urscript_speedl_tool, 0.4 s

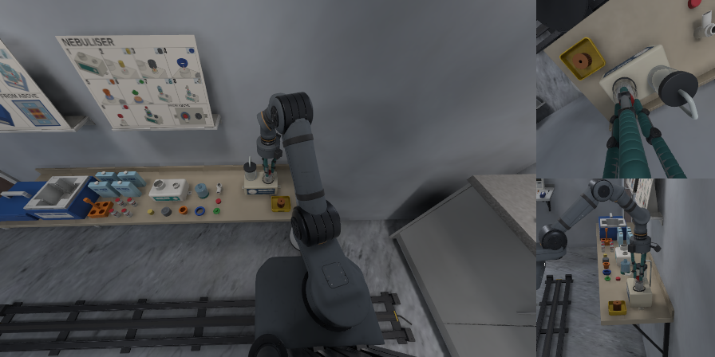R 1 692 586, 0 100 0, -97 0 -23, 28. Camera 842, 0 79 61, 100 0 0

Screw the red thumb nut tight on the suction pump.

speedl(in_tool([0.000, 0.000, 0.000, 0.00, 0.00, -0.44]), a=5)
rq_move(169)
